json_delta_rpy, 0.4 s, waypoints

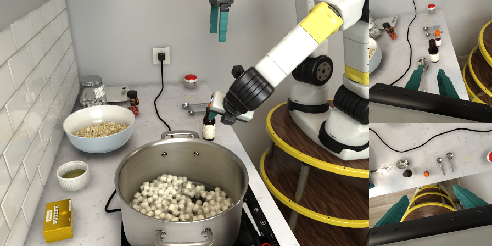R 503 -100 355, 0 0 -100, 0 -100 0, 110. L 558 176 171, 5 -75 -66, -93 21 -30, 36. Camera 787 968 607, -13 -86 -49, -99 15 0

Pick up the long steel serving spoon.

{"right": {"position": {"x": 0.2, "y": -0.2, "z": -0.1}, "rotation": {"roll": 0.0, "pitch": -0.1, "yaw": 0.0}}, "left": {"position": {"x": 22.6, "y": -55.4, "z": -103.6}, "rotation": {"roll": -8.3, "pitch": -1.6, "yaw": 13.5}, "grip": 0.27}}
